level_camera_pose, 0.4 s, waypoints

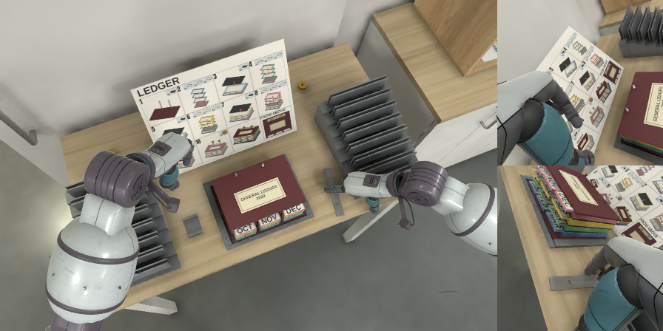R 289 1097 339, -1 100 0, -90 -1 43, 85, tips 21 -14 152, 22 129 153, 9 54 93. L -164 857 332, 0 100 0, -38 0 -93, 23, tips 22 -28 153, 23 -88 154, 8 -55 93. Base. Camera 1114, -1 93 38, 100 1 0
R572774335499600500410499543085t500500500i500500500m500500500 L459714333500600500462500407023t500500500i500500500m500500500 B500500500

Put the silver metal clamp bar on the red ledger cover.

R572771335498600500409498542073t500514502i500501500m500500501 Li500501500m501500500
